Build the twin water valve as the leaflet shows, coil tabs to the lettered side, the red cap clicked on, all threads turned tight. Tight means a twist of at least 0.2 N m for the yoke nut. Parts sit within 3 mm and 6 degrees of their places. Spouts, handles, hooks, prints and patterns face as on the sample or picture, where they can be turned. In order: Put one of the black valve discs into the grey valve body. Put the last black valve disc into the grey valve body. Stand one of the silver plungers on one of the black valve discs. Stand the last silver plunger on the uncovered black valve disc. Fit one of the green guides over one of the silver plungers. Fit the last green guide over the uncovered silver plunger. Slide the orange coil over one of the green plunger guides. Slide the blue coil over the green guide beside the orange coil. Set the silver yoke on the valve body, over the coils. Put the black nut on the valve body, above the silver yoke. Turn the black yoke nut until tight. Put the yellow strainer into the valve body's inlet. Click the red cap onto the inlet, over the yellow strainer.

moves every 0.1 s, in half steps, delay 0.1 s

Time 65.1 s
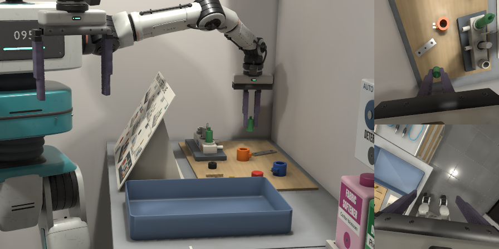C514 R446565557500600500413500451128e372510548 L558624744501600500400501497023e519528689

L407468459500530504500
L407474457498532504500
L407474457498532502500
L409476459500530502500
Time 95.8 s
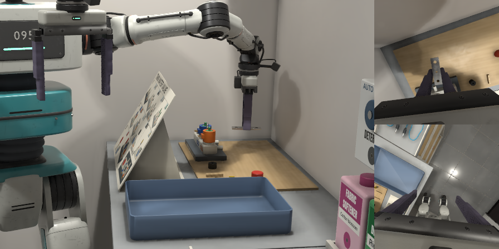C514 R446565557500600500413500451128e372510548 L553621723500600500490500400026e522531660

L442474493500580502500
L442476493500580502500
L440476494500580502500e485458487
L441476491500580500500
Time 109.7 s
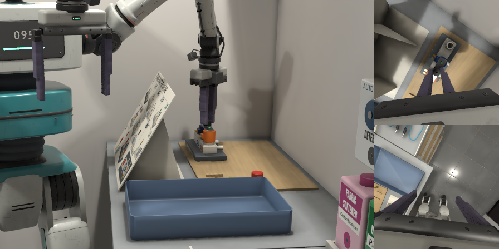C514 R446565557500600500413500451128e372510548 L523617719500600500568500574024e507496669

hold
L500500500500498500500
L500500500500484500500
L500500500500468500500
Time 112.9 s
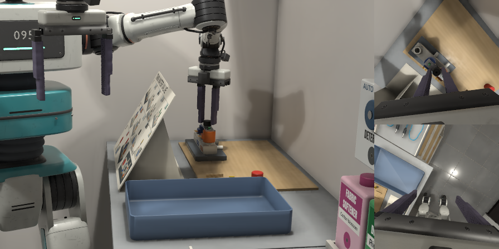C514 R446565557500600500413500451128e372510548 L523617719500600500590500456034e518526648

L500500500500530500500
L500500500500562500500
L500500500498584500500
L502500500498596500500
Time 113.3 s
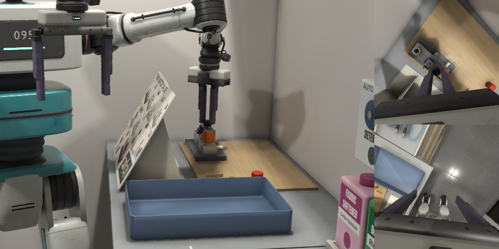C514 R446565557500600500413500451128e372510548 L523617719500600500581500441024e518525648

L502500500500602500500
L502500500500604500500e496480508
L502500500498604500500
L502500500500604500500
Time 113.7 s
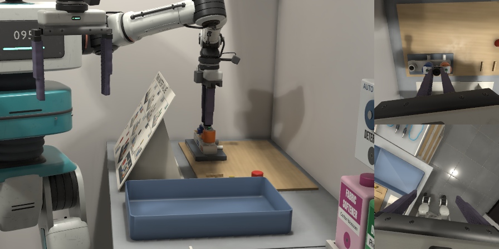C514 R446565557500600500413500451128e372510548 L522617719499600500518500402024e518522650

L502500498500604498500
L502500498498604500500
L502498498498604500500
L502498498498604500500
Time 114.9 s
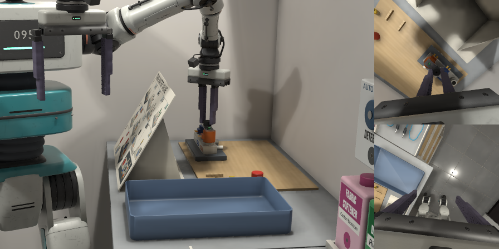C514 R446565557500600500413500451128e372510548 L523617719500600500413500549024e514509656

L498498498498604500500
L498498498498604500500
L498498498498602500500
L498498498500602500500
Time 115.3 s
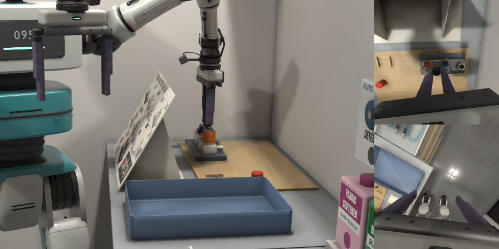C514 R446565557500600500413500451128e372510548 L523617719500600500474500597024e512503661

L498498498500604502500
L498498498500602502500
L498498500498590500500
L498498500498574500500
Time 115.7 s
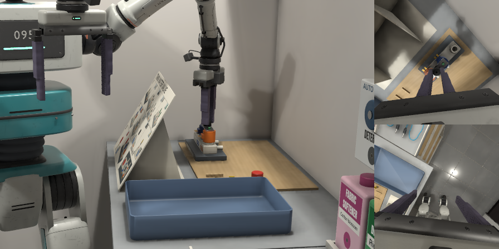C514 R446565557500600500413500451128e372510548 L523617719500600500558500582024e508497667

L498498500500544500500
hold
hold
L498498500500500502510
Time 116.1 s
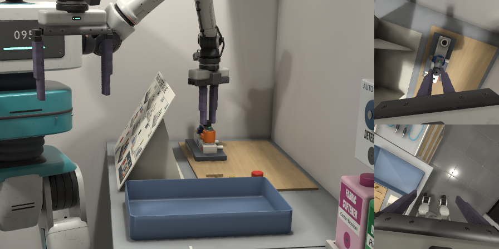C514 R446565557500600500413500451128e372510548 L523617719500600500583500556024e506495671

L498498500500500502509
hold
hold
hold
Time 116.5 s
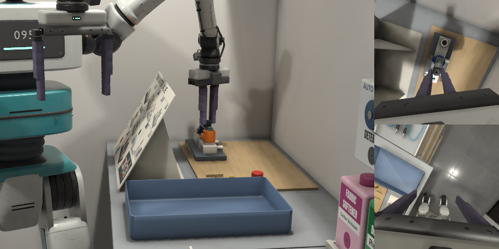C514 R446565557500600500413500451128e372510548 L523617719500600500583500556025e506495671

L502500500
L502500500500496500500
L500502500500484500500
L500502500500468500500
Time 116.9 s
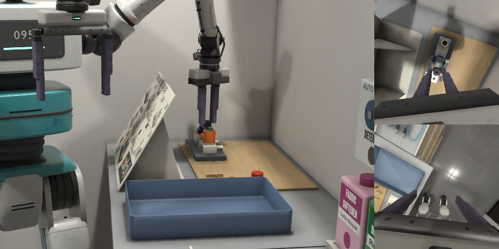C514 R446565557500600500413500451128e372510548 L523617719499600500582500557033e506495670

L500502500500448500500
L500500500500430498500
L500500500500412498500
L500500500500398500500
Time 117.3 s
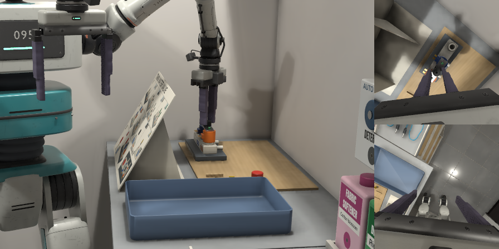C514 R446565557500600500413500451128e372510548 L523617719500600500555500584033e508498667

L500500498500394500500
L502500498500392500500
L500500500500392500500
L500500502500392500500
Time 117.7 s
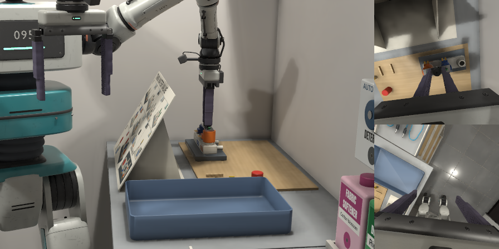C514 R446565557500600500413500451128e372510548 L523617719500600500479500598033e512504661

L500500500500392500500
L500500500500392500500
L500500500502392500500
L500500500502390500500
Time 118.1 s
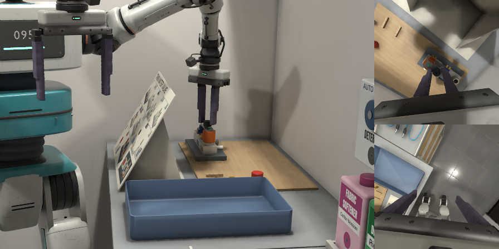C514 R446565557500600500413500451128e372510548 L523617719500600500420500560033e514510656

L500500500500390500500
L500500500500392500500
L500500500500392500500
L500500500500392500500
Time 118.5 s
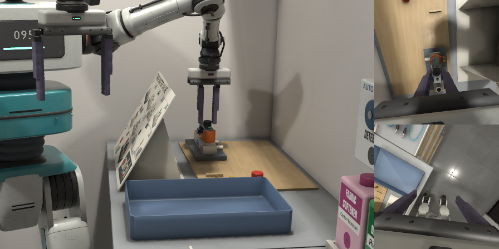C514 R446565557500600500413500451128e372510548 L523617719500600500404500471033e516515653

L500500500500392500500
L500500500500392500500
L500500500500392500500
L500500500500392500500
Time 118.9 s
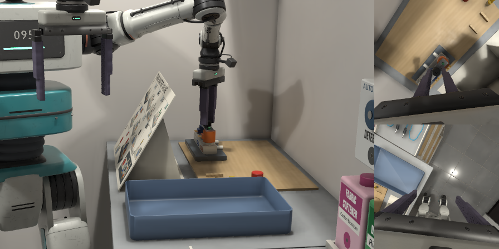C514 R446565557500600500413500451128e372510548 L523617719500600500456500410033e517519651

L500500500500392500500
L500500500500392500500
L500500500500390500500
L500500498500394500467
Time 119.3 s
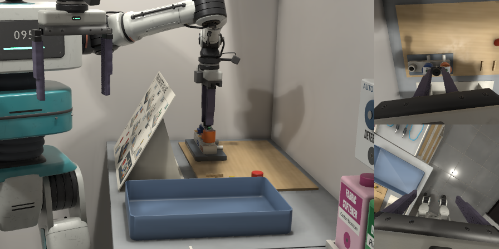C514 R446565557500600500413500451128e372510548 L523617719500600500526500404033e518523649

L500500500500406500500
L500500500500422500500
L500500500500454500500
L500500500500490500500
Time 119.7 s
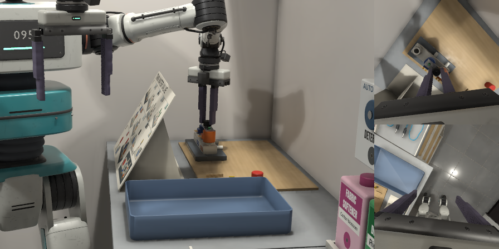C514 R446565557500600500413500451128e372510548 L523617719500600500585500448024e518526648

L500502500500530500500
L500502500500560500500
L500500500500584500500
L500500500500598500500
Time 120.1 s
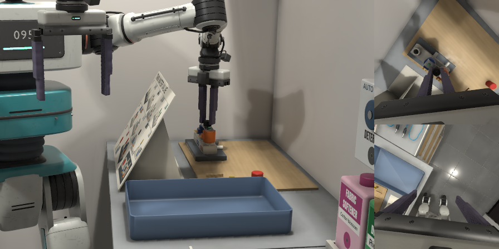C514 R446565557500600500413500451128e372510548 L523617719500600500579500439024e518525648

L500500500500602500500
L500500500500604500500e496480508
L502500500500604500500
L502500498500604500500
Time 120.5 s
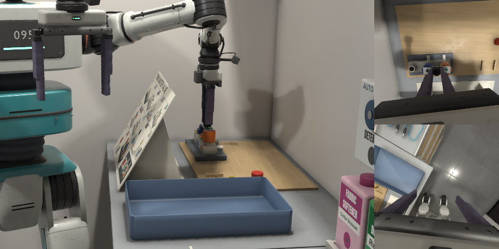C514 R446565557500600500413500451128e372510548 L523617719500600500515500401024e518522650

L502500498500604500500
L500500498500604500500
L500500498500604500500
L500500498500604500500
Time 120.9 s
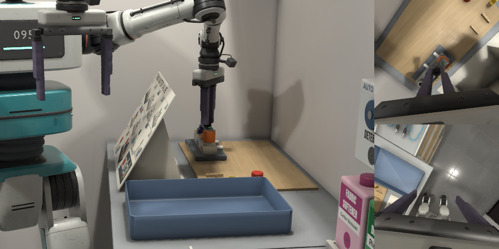C514 R446565557500600500413500451128e372510548 L523617719500600500441500419024e517518651

L500500498500604500500
L500500498498604500500
L500500498498604502500
L500500498500602502500
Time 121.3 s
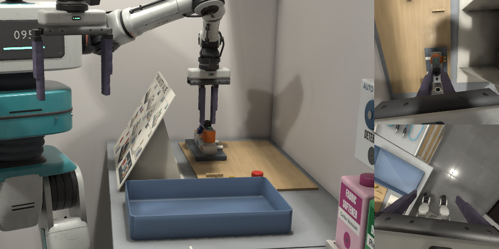C514 R446565557500600500413500451128e372510548 L523617719500600500403500476024e516515653

L500500498500604500500e491474517
L500500498498604500500
L500500498498604500500
L500500498498604500500
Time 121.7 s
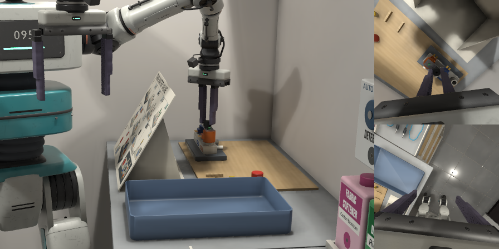C514 R446565557500600500413500451128e372510548 L523617719500600500420500560024e514510656

L500500498500604500500
L500500498500604500500
L500500498498602502500
L498500498498602502500
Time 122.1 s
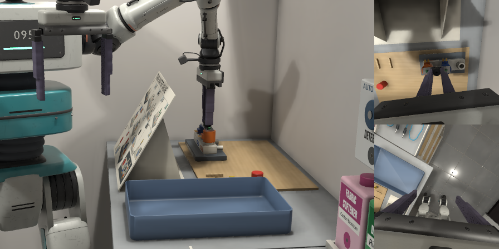C514 R446565557500600500413500451128e372510548 L523617719500600500486500599024e512504660

L498500498500604500500
L500500500500602500500
L500500500498590500500
L500500500498574500500
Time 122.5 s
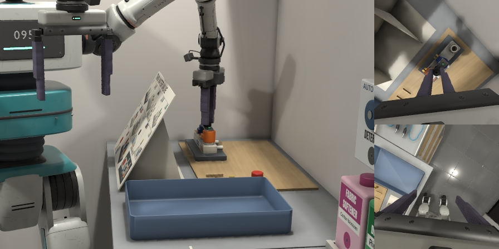C514 R446565557500600500413500451128e372510548 L523617719500600500552500585024e509498666

L500500500500544500500
hold
hold
L500500500500498500510
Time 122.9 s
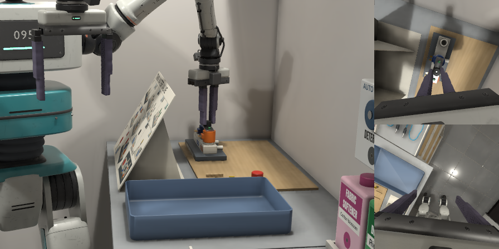C514 R446565557500600500413500451128e372510548 L523618719500600500584500554024e507496669

hold
L500500500500500500500
hold
L500500500500498500500
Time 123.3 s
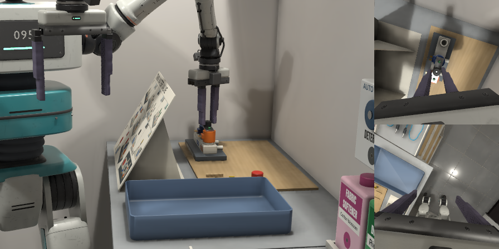C514 R446565557500600500413500451128e372510548 L523618719500600500584500555034e507496669

L500500500500484500500
L500500500500468500500
L500500500500450500500
L500500500500434500500
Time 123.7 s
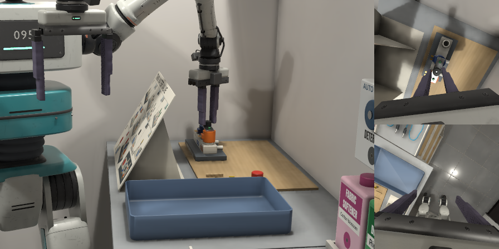C514 R446565557500600500413500451128e372510548 L523617719500600500579500561034e508497668

L500500500500418500500
L500500500500406500500
L500500500500400500500
L500500500500398500500
